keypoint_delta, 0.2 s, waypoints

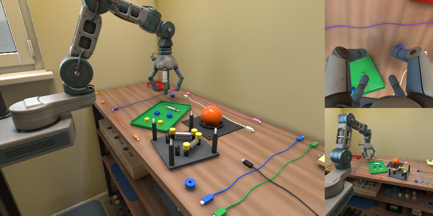R 11 272 905, 0 100 1, 100 0 -9, 85, tips 0 -52 157, 52 0 158, 0 52 158, -52 0 157. Base. Camera 345, -1 38 92, 100 3 0

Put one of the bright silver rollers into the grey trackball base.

R511498446494500495504500499t500500500i500500500m500500500r499500500 B500500500
